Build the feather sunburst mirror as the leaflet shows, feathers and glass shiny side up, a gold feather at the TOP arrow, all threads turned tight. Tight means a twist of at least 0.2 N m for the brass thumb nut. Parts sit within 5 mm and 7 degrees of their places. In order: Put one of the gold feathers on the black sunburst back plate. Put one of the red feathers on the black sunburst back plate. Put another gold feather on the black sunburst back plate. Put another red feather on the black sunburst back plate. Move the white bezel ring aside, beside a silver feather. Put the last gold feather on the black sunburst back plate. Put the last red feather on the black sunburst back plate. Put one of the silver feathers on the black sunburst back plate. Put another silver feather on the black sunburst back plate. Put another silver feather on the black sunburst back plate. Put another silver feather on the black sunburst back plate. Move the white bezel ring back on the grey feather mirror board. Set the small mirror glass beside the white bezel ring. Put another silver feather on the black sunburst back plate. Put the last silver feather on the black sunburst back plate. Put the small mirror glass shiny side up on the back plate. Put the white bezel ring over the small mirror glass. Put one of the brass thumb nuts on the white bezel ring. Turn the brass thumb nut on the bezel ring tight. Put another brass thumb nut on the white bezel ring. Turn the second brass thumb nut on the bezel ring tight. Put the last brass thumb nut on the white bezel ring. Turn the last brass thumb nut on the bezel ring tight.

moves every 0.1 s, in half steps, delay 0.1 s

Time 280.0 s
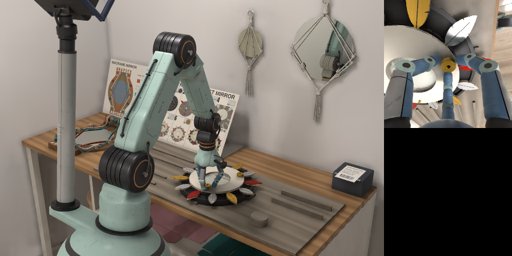C523 R510728646499600500406500466030t500477647i520512647m480512647e486592605

R500500500500398500500
R500500500500436500500
hold
hold
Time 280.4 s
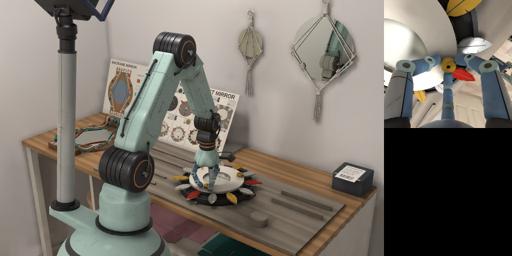C523 R510728646500600500433500425030t500477647i520512647m480512647e486592605

hold
R500500500502504500500t500506500i496497500m504498500
R500500500500508500500
R500500500500518500500t500506500i495497500m504498500
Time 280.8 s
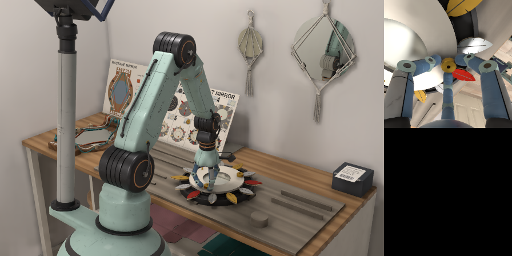C523 R510727646500600500431500428024t500481647i518510647m482510647e486592605

R500500500500532500500t500501500i495497500m504497500
R500500498500562500500t500504498i495498498m503498498
R500500500500592500500t500508496i491496495m508495496
R500500500500606500500t500512494i486495492m512492493
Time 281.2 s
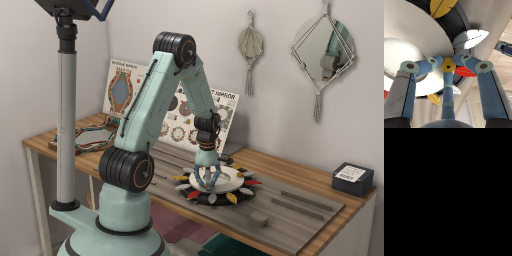C523 R510727646500600501406500466022t500482647i517508647m483510647e486592605

R498500500500608500500t500511495
R498498500500608500500
R498498502500606500500i487496494
R500498502500608500500
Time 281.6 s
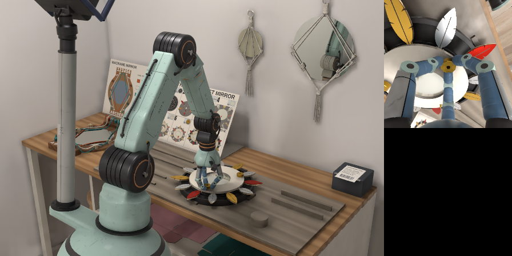C523 R510728646500600500411500545020t500483646i516508646m484510646e486592605

R500498502500608500500m511492494
R500498502500606500500
R500498502500608500500
R500498502500610500500
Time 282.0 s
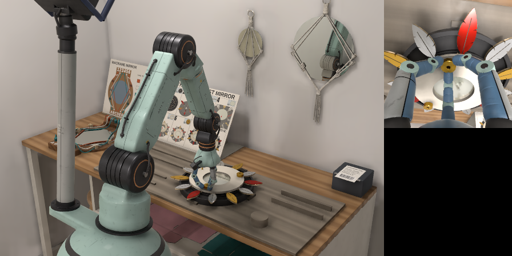C523 R509728646500600500472500596020t500483646i516508646m484510646e486592605

R503498504500610500500i486497494m510491494
R503498504502606500500
R502498502502608500500
R502498502500608500500
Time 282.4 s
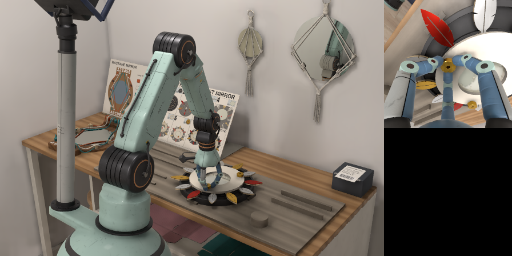C523 R509728646500600500552500585020t500483646i516508646m484509646e486592605

R502498502500606500500
R502498500500608500500
R502498500500608500500
R502498500500608500500
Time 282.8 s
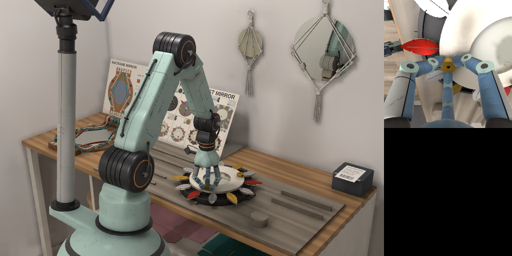C523 R509728646499600500598500520020t500483646i516508646m483509646e486592605

R502498500500608500500
R502498500500608500500
R502498498500608498500
R500498498500608498500
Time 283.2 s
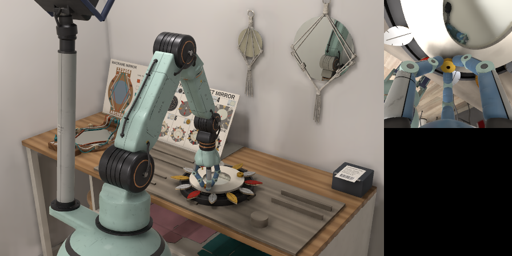C523 R510728646500600500581500442020t500482646i516508646m483509646e486592605

R500498498500606500500
R500498498500608500500
R500498498500608500500
R500498498500608500500
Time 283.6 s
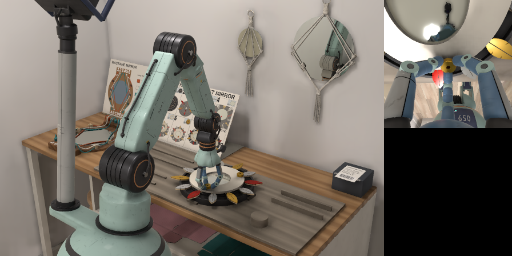C523 R510728646500600500513500401020t500483646i516508646m483509646e486592605

R498498498500600500500i486498494m511491494
R498498498500560500500
R498498498500520500500
hold
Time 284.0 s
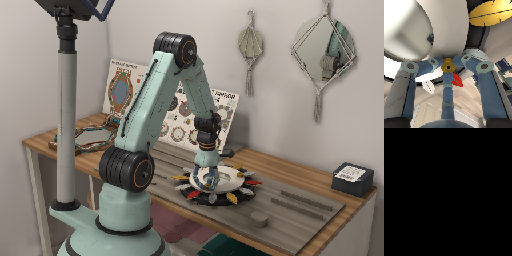C523 R510728646500600501465501406020t500483646i516509646m483509646e486592605

hold
R498496498500494500500t500507497i490498496m509494496
R496496499500482500500t500502499i497499499m503498499
R496498499500444500500t500499500i501500500m499501500
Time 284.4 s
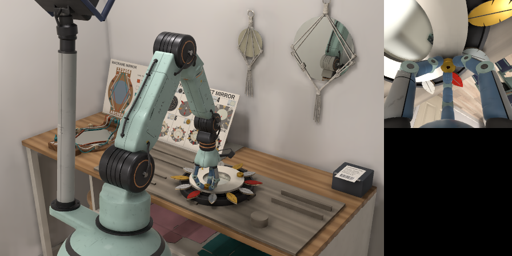C523 R510728646500600501470501404021t500482647i516509647m483509647e486592605

R498498498500408500500t500497500i503501500m498502500
R498498498500392500500t500497500i503502500m497503500
R500498500500388500500
R500500500500388500500m499500500
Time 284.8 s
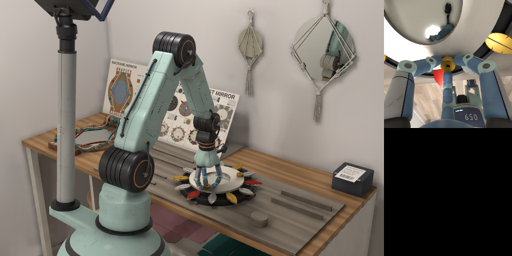C523 R509727646500600501545501411028t500478647i519511647m480511647e486591605

R500500500500392500500t500499500
R500500500500390500500t500499500i501500500m501500500
R500500500500390500500m500501500
R500500500500390500500
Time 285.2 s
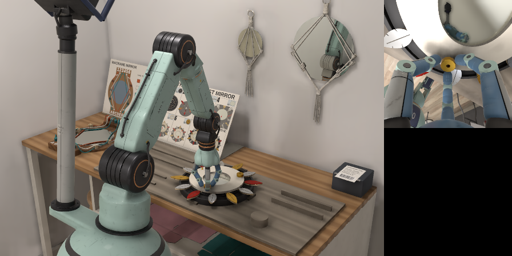C523 R509727646500600501596500473029t500477647i520511647m480511647e486591605

R500500500500390500500t500499500
R500500500500392500500i500501500
R500500500500390500500
R500500500500390500500
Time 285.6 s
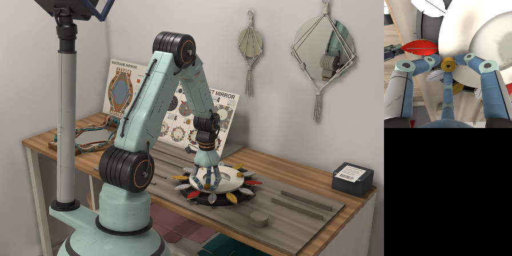C523 R509727646500600501584500554031t500476647i520512647m480512647e486591605

R500500500500392500500
R500500502500392500500
R500500502500390500500
R500500500500388500500
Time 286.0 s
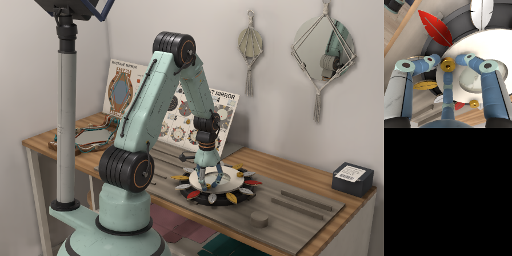C523 R509727646500600501517499599031t500476647i520512647m480512647e486591605

R500500498500390500500
R500500500500390498500
R500500500500392498500
R500500500500390500500
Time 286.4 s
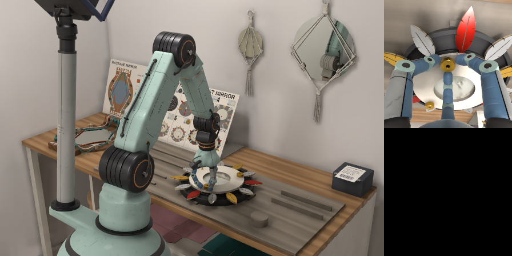C523 R509727646500600501438500578031t500476647i520512647m480512647e485591605

R502500500500392500500
R502500500500392500500
R500500500500390500500
R498500500500388500500
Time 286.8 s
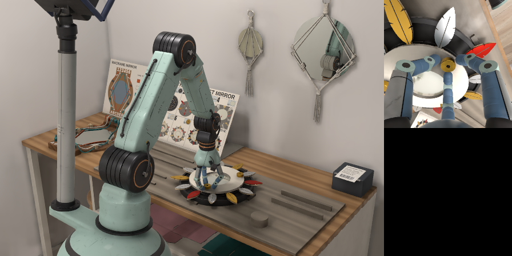C523 R509727646499600501400499507031t500476647i520512647m480512647e486591605

R500500500500390498500
R500500500500390498500
R500500500500400500500
R500500500500438500500
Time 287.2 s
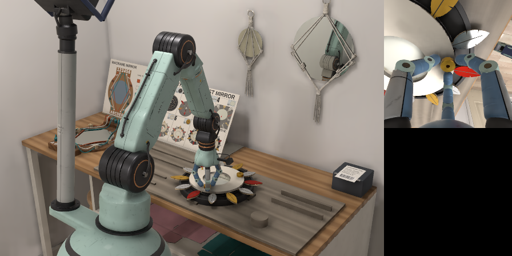C523 R509727646500600501427500432031t500476647i520512647m480512647e486591605

R500500500500478500500
hold
R500500500500500500500
Rt500506500i495497500m505497500
R500500500500504500500
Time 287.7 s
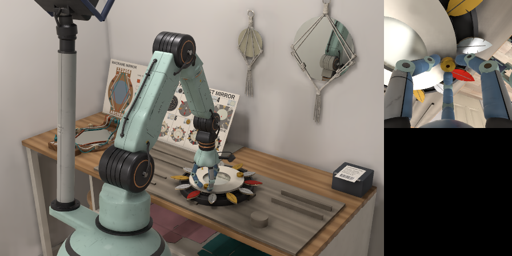C523 R509727646500600500434500425029t500477647i519512647m480512647e486591605

R500500500500508500500t500506500i495497500
R500500500500518500500t500501500i495497500m501499500
R500500500500532500500t500505498i495497498m505497498
R500500500500562500500t500508496i490494495m510494495
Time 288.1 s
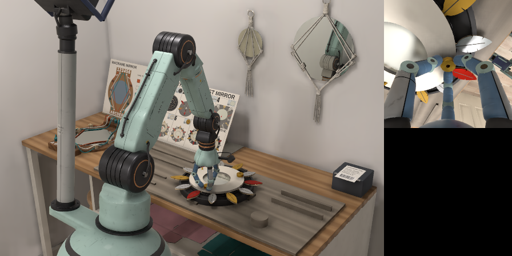C523 R509727646500600500424500435023t500481648i516510648m483510647e485591605

R500500500500592500500t500509496i490495494
R500500500500606500500
R500500500500608500500t500509496i489494494m510494495
R500500500500610500500t500510495i487493493m511493494
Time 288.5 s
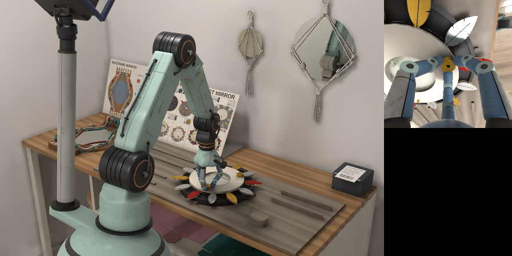C523 R509728646500600500400500505021t500482647i516509647m484509647e486592605

R500498500500608500500m512493494
R500498500500606500500
R500498500500606500500
R500498500500608500500
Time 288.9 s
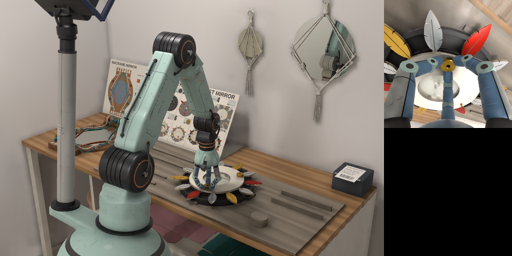C523 R509728646500600500435500576021t500482646i516509647m484509646e486592605

R500498500500610500500
R500498500500608500500
R500498500502608500500
R500498500502608500500
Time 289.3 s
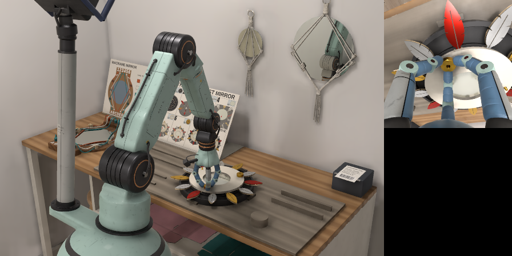C523 R509728646500600500513500599021t500482647i516509647m484509646e486592605

R500498500500606500500
R500498500500608500500
R500498500500610500500
R500498500500608500500
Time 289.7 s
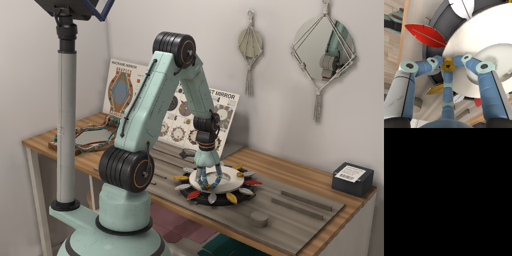C523 R509728646500600500582500558021t500482646i516509647m484509646e486592605

R500498500502606500500
R500498500502608500500
R500498500500608500500
R500498502500608500500
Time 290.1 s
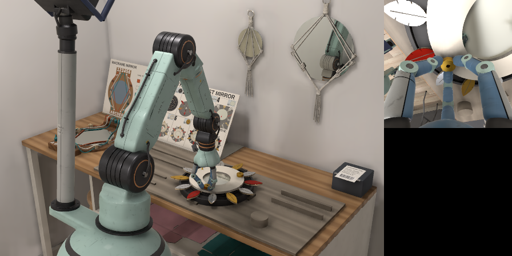C523 R509728646500600500598500479021t500482646i516509647m484509646e486592605

R500498500500606500500
R500498500500606500500
R500498500500608500500
R500498500500608500500
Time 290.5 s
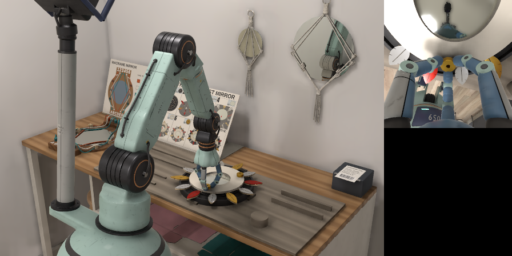C523 R509728646500600500552500415021t500482646i516509647m484509646e486592605

R500498500500608500500
R500498500500608500500
R500498500500600500500
R500498500500562500500
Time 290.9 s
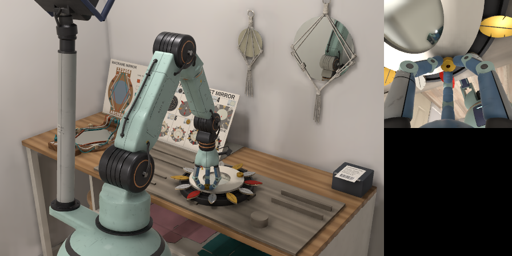C523 R509728646499600500475500403021t500482646i516509647m484509646e486592605

R500498500500522498500
Rt500508497i488494494m509493495
Rt500507497i490495495m507494496
hold
